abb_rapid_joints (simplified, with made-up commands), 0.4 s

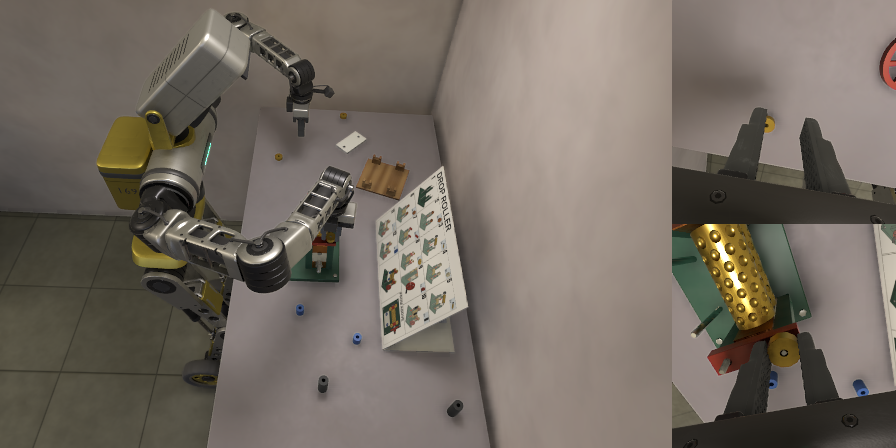R joints 112 31 -110 104 107 -78 164, 424 -105 176, 0 0 -100, 99 -10 0, 24. L joints 110 83 -107 129 -87 90 48, 319 320 152, 0 0 -100, 2 -100 0, 29. Torso joints 441. Base. Camera 393 -799 1166, 4 59 -80, 100 2 6
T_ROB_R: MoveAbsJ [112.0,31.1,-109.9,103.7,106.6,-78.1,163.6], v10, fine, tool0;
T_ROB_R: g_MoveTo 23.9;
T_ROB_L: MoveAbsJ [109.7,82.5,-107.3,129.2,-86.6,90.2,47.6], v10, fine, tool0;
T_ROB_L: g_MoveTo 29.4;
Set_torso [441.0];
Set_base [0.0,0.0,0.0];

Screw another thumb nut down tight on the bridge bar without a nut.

T_ROB_R: MoveAbsJ [112.0,31.1,-109.9,103.8,106.4,-78.0,163.6], v10, fine, tool0;
T_ROB_R: g_MoveTo 35.9;
